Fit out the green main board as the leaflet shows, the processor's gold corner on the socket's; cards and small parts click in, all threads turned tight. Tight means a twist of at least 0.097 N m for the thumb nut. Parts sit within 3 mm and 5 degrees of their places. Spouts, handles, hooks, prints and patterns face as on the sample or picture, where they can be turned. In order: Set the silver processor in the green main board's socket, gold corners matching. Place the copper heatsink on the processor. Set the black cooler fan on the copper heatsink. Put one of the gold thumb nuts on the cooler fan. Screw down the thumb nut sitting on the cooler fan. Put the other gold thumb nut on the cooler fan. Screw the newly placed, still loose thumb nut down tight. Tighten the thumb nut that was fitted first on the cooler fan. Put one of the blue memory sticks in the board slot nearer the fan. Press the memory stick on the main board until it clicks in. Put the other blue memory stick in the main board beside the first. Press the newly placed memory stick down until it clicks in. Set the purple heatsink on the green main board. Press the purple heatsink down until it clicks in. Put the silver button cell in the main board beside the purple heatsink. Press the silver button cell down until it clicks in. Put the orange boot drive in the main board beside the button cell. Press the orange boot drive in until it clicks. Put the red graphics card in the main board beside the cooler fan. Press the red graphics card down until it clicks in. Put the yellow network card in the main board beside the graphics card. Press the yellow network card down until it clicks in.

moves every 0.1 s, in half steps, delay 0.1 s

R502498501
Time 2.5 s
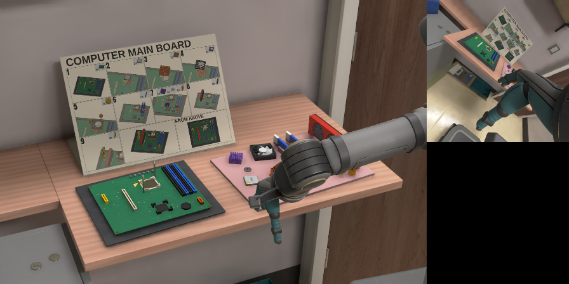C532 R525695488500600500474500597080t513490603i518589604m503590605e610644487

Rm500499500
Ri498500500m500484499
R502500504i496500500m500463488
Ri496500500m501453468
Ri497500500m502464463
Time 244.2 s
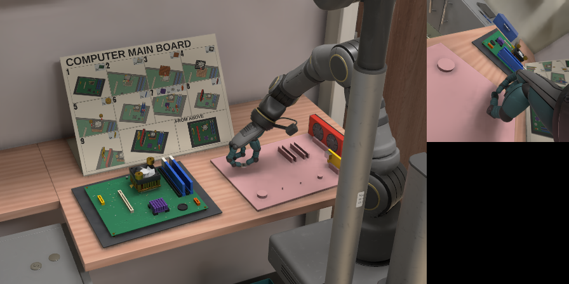C532 R518739599500600500405500467007t515525591i515551592m506537554e571647554

R407480400500456500500
R406482399500456500500
R406482399500456500500
R406484399499456502500
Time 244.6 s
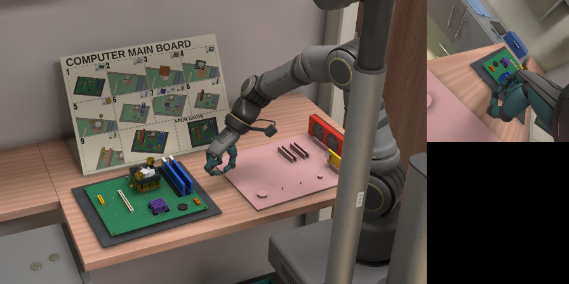C532 R503735583500600501416501446007t515525591i515551592m506537554e568647551

R407488400499456502500
R419506414499464502500
R436528431500476500500
R461542459500488500500
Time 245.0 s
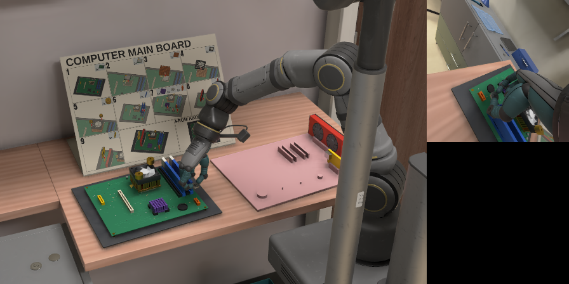C532 R488733567500600501431501428007t515525591i515551592m506537554e561649550

R483542480
R496528495499498502500
R502514501
hold
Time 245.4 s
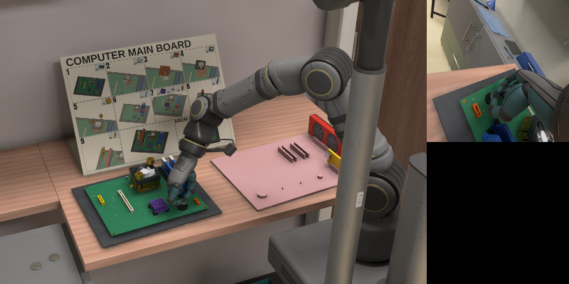C532 R483740561501600501435501424007t515525591i515551592m506537554e556652551

hold
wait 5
R503502502
R500506503500502500500e494502495
R500508503
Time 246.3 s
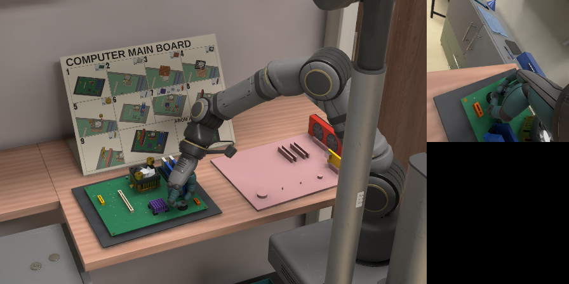C532 R483740561500600500435500424007t515525591i515551592m506537554e556652551

R499510502
R502508501
R502508501
R502508501
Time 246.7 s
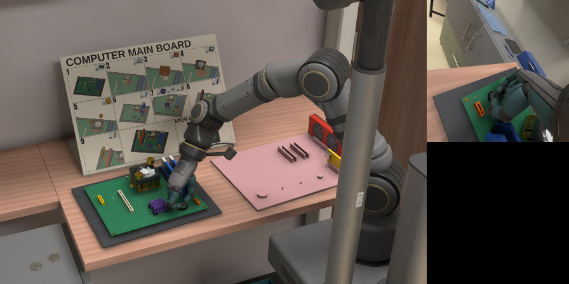C532 R483742561500600500435500424007t515525591i515551592m506537554e555652551

R502508501
R502498501
hold
hold
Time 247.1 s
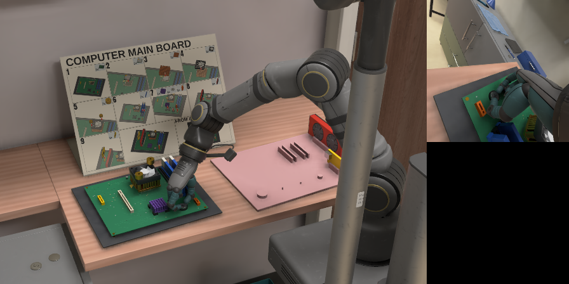C532 R483743561500600500435500424007t515525590i515551591m506537554e555653551

hold
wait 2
Ri500497499
Rt500501500i500499500
Rt500499500i500501500
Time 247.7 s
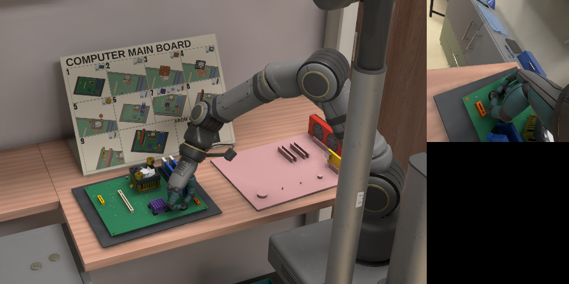C532 R483742561500600500435500424007t515525591i515551592m506537554e555653551

Rt500498500
Rt500497500i500502500
Rt499495500i499507500m500500503
Rt499497500m500500505
Rm500499506
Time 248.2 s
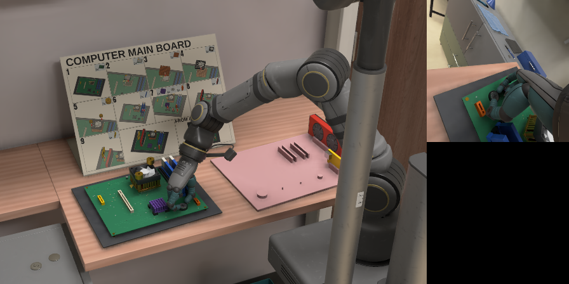C532 R483742561500600500435500424011t514521591i515554592m506537555e555653551

hold
R502490501m499500503
R502480501
R502470501
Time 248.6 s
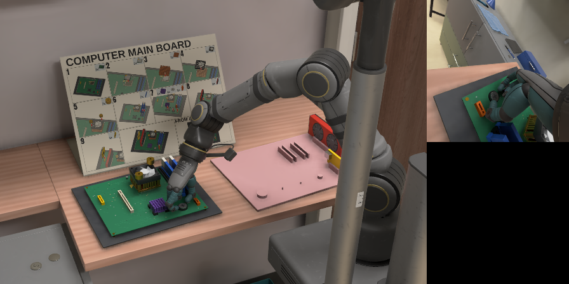C532 R483742561500600500435500424015t514520591i514558592m506536561e555652551

R502468501m500500501
R500474503
hold
hold
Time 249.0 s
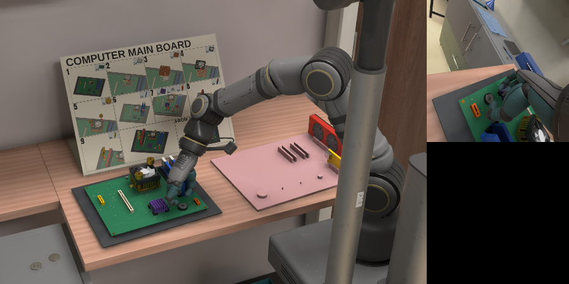C532 R483738561500600500435500424015t514520591i514558592m505536562e557651550

R502498501
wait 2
Rt503501501i500502501
Rt520511502i499516506m500501512
Rt536527497i501539504m498520536
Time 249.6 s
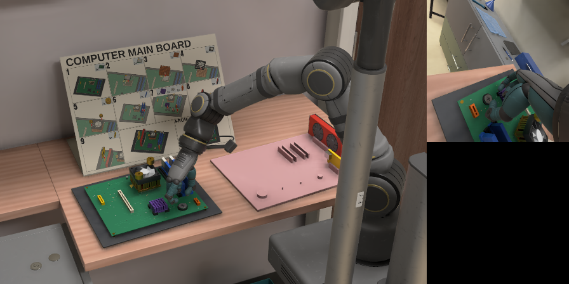C532 R483737561500600500435500424015t516520591i514560593m505536563e557651550

Rt538542485i503549495m498563539
Rt522550474i508543484m499589510
Rt501544472i507522488m501572487
Rt491529480i506509493
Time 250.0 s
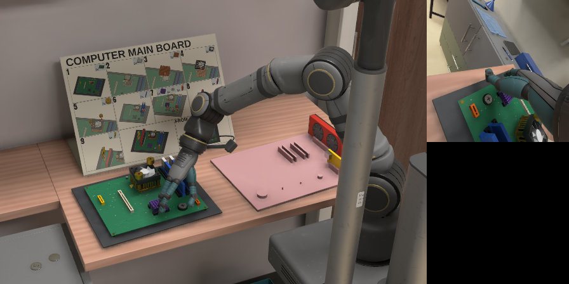C532 R483737561500600500435500424031t559566576i518613588m503607602e557651550

Rt491513491i502501499m500506495
Rt496498502i496485513m499483511
Rt495483510i492458523m499443516
Rt487471511i494433519m501419488
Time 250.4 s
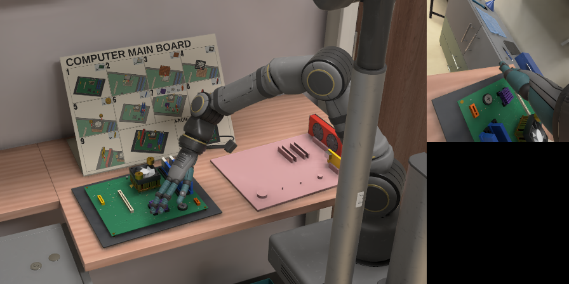C532 R483737561500600500435500424016t549583565i519610592m503615597e557651550

Rt476463504i497442508m502433466
Rt475467497m502467461
Rt482479497
Rt491490497i500495499
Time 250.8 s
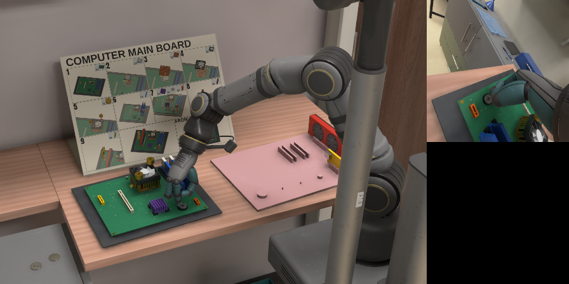C532 R483737561500600500435500424000t525545571i514546606m505538568e557651550

Rt496495497i500496499m500499497
R502500501t498497498i500496499
R503504502
R504508501
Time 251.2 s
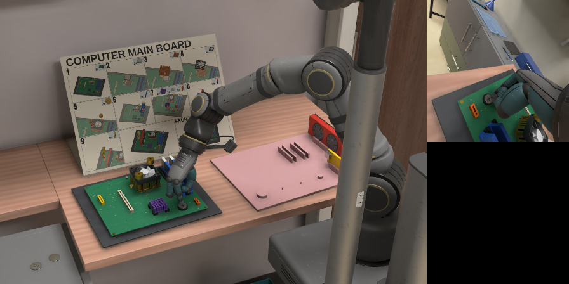C532 R483737561500600500435500424000t519538568i514542605m505536563e557651550

R504514501
R503516500i500499500
R502516501
R502514501
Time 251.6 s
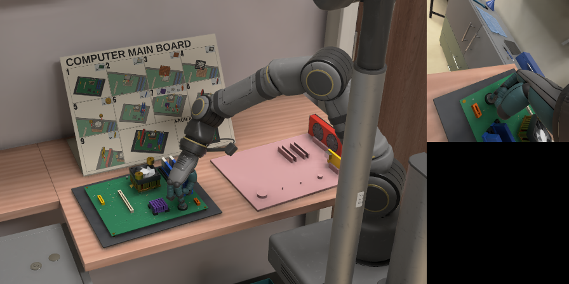C532 R483739561500600500435500424000t518537568i514540605m505536563e556651550

R503512502498500499500
hold
Ri500502501
hold
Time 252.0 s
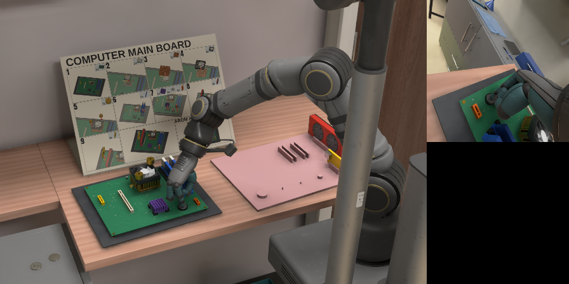C532 R483739561500600499435499424000t518537568i515539604m505536563e556652551

hold
R503508502
R503506502
R503496502
R503484502
R503474502i499501500
R502466501
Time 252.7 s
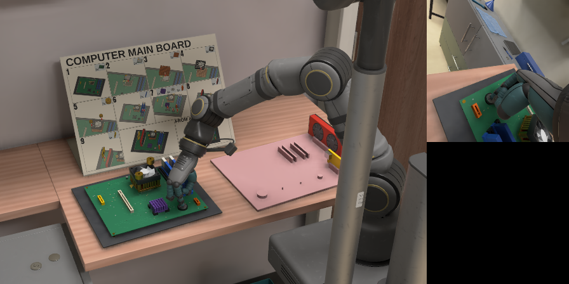C532 R483739561500600499435500424000t518537568i515541605m505536563e556652551

R502474501i500499500
hold
hold
hold
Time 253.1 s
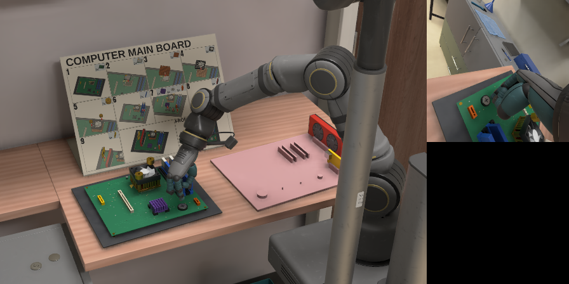C532 R483734561500600500435500424000t518537568i514541605m505536563e558650550

hold
Rt500500502i500503501
Rt499499514i499515503
Rt497484532i498532503
Rt495464533i498541499
Rt496456521i500536496
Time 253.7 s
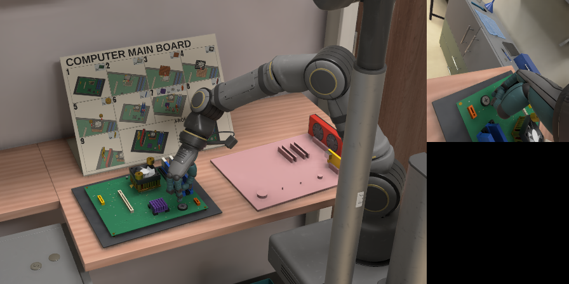C532 R483734561500600499435500424000t517535583i514553608m505536563e558650550

hold
Rt499483499i500511497
Rt500493498
Rt500497499
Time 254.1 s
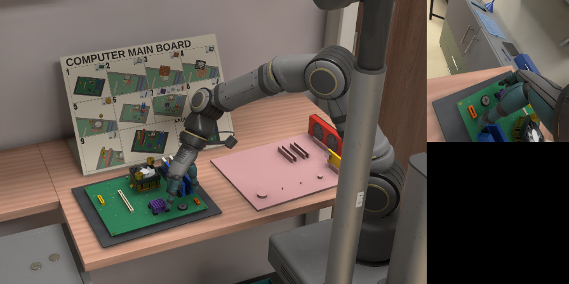C532 R483734561500600499435500424056t513492604i513585605m505536563e558650550

hold
R503498502t500507501i500497501
R506490505t500513501i500491501
R518482509t500515501i500489501
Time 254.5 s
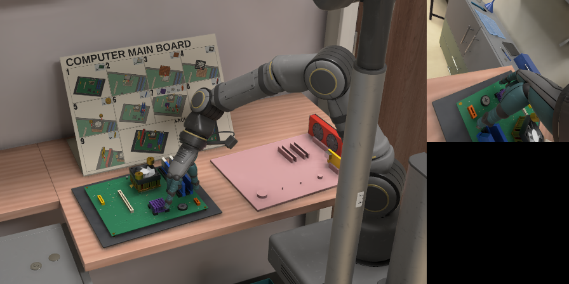C532 R483734561500600499435500424055t513494604i513587604m505536563e558650550

R547478520500502500500t500512500i500489500
R580480533500504500500t500512500i500488500
R609484545500508500500t500514500i500487500
R624488551500512500500t500514500i500487500
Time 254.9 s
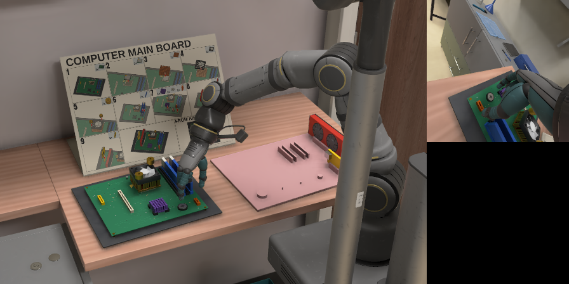C532 R491731565500600500434500425031t513510605i513571605m505536563e563648549

R631490554500514500500i500488500
R635492556500514500500t500499500i500496500
R636492558500514500500t500505499i501492499m500500498
R636494558500514500500t500501500i500498500m500501500
